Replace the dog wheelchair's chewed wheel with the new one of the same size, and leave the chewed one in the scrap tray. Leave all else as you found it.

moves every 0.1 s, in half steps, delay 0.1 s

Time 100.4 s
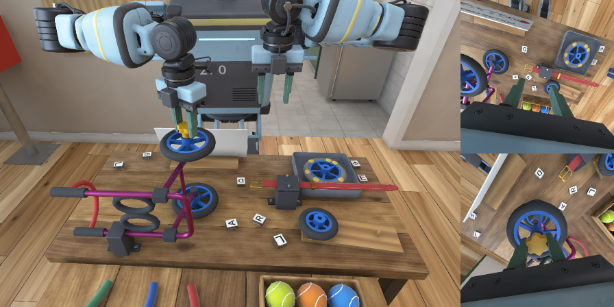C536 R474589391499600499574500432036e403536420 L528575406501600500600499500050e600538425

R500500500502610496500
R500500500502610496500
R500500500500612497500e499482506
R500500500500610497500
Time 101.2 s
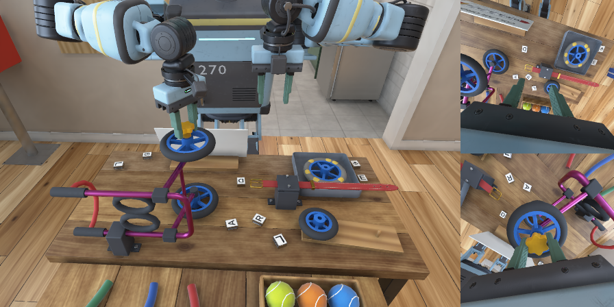C536 R474589391500600500429500430036e403530421 L528575406501600500600499500050e600538425

R500500500500610497500
R500500500500610497500
R500500500500612497500
R500500500500612497500e505480506
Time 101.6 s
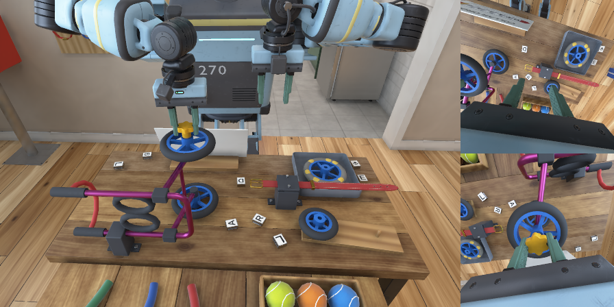C536 R474589391499600500400499493036e404526422 L528575406501600500600499500050e600538425

R501500502500610497500
R503500500500608497500
R503500500500596497500e504478509
R503500500500580497500
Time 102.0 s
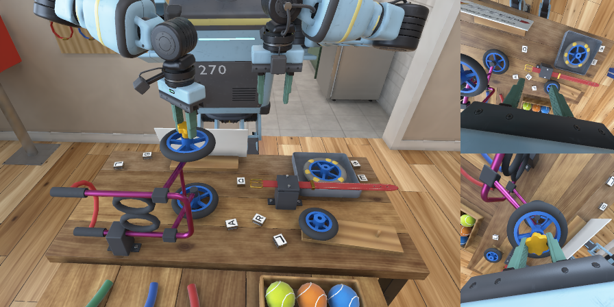C536 R474589391499600500433499574036e406521424 L528575406501600500600499500050e600538425

R503500500500562497500
R501500502500544497500
R503500500500524497500
hold
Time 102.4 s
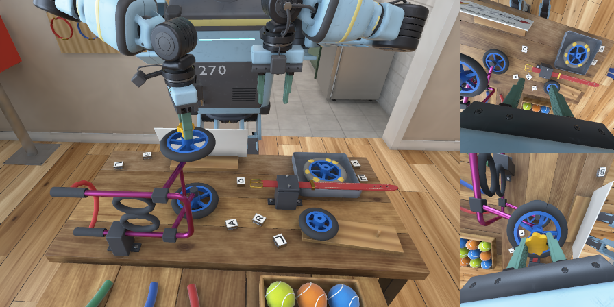C536 R474589391499600500466500594037e407518425 L528575406501600500600499500050e600538425

R500500500499508498500
hold
hold
R500500500500506500524
hold
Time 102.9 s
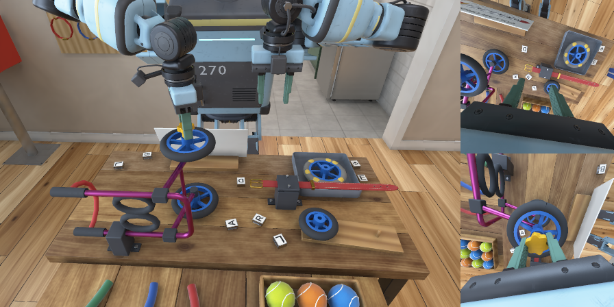C536 R474589391500600500467500594036e407518425 L528575406501600500600499500050e600538425

hold
hold
R500496500
R500482500
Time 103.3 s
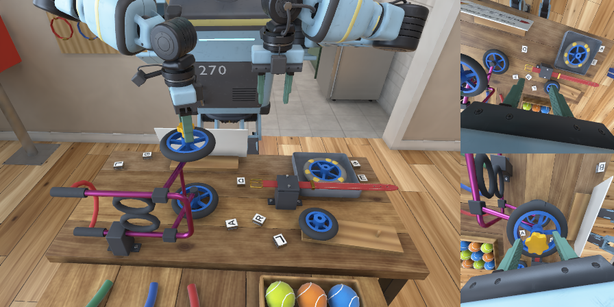C536 R474589391500600500469500595060e407518425 L528575406501600499600499500050e600538425

R500464500
R497444502499498498500
R490432510500496500508
R470434530500490500500
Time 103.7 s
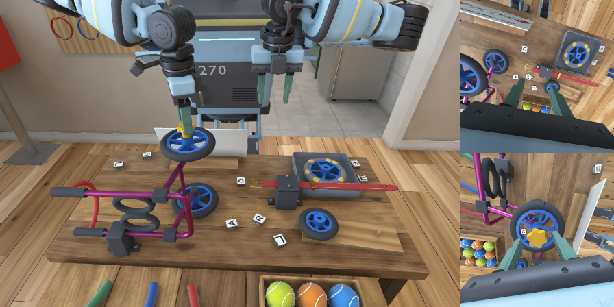C536 R474582391500600500469500595060e406515427 L528575406501600500600499500050e600538425

R451442549500484500506
R443454555500482500500
R447464552500482500500
R460474540501486502500
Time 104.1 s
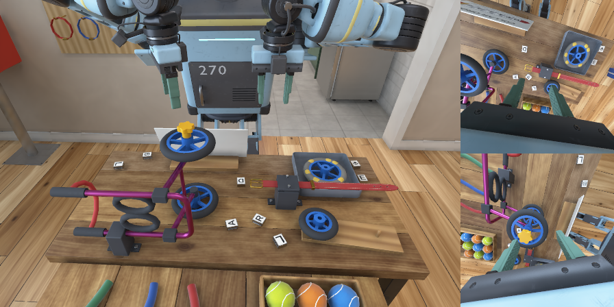C536 R465570400500600500460501592075e396511435 L528575406501600499600499500050e600538425

R476484525501492502500
R490492513
R495498504500498500503
hold
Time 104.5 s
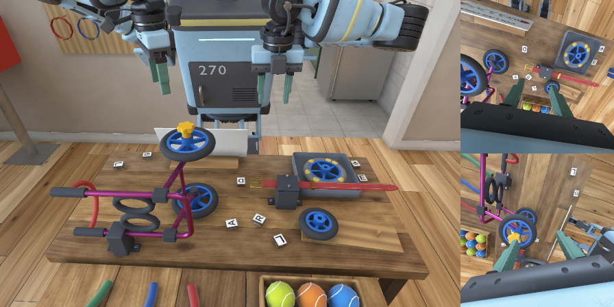C536 R459566406500600500454500589075e389511440 L528575406501600500600499500050e600538425

hold
hold
hold
hold
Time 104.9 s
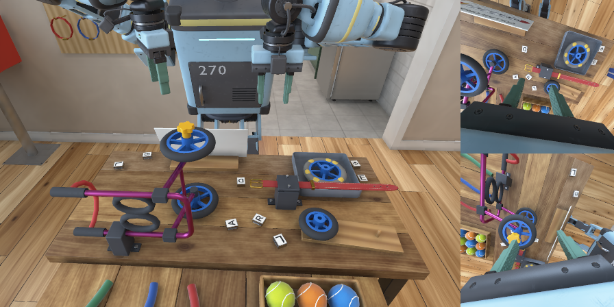C536 R459566406500600500453500588078e389511440 L528575406501600500600499500050e600538425

hold
hold
hold
hold
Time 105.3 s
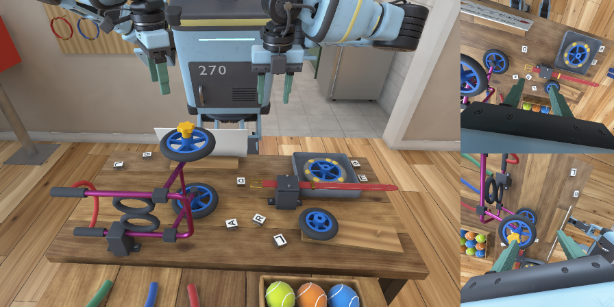C536 R459566406500600500453500588078e389511440 L528575406501600499600499500050e600538425

done
